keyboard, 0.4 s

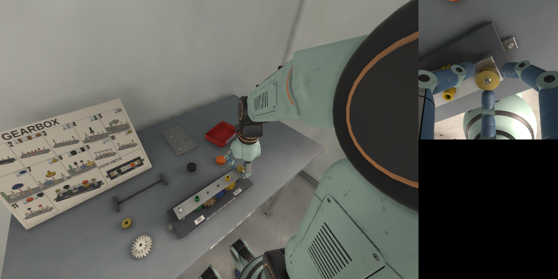R 117 483 352, 0 100 0, 93 0 -36, 38, tips 0 -27 146, 23 14 147, -23 13 146. Base. Camera 569, 0 69 72, 100 0 0

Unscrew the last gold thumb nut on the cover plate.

> e46 x11 thumb 0 6 0 index -4 -3 0 middle 4 -2 0
